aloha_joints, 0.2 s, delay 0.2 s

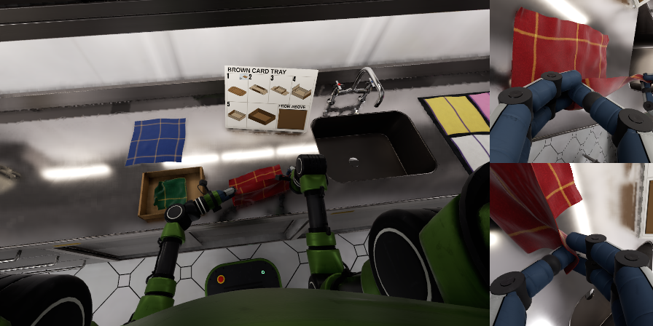R joints 7 -12 112 5 -104 6, 459 -254 111, 59 -6 -80, 78 -21 59, 0, tips 0 -5 146, 12 4 147, -12 3 148. L joints -9 -17 93 97 -60 58, 427 -10 102, 44 -63 -63, 5 -69 73, 0, tips 0 5 146, 12 0 146, -12 -5 148. Torso joints 840. Base. Camera 97 -10 928, 48 -7 -88, -15 -99 0
[-0.163, -0.303, 1.625, 1.699, -1.039, 1.016, 0.00, 0.000, 0.005, 0.146, 0.012, 0.000, 0.146, -0.012, -0.005, 0.148, 0.113, -0.208, 1.962, 0.084, -1.811, 0.111, 0.00, 0.000, -0.005, 0.146, 0.012, 0.004, 0.147, -0.012, 0.003, 0.148, 0.840, 0.000, 0.000, 0.000]

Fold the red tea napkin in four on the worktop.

[-0.160, -0.230, 1.559, 1.622, -1.005, 1.086, 0.00, 0.000, -0.009, 0.138, 0.012, 0.010, 0.141, -0.012, 0.010, 0.141, 0.095, -0.072, 1.802, 0.110, -1.837, 0.130, 0.00, 0.000, 0.009, 0.139, 0.012, -0.007, 0.142, -0.012, -0.011, 0.141, 0.840, 0.000, 0.000, 0.000]
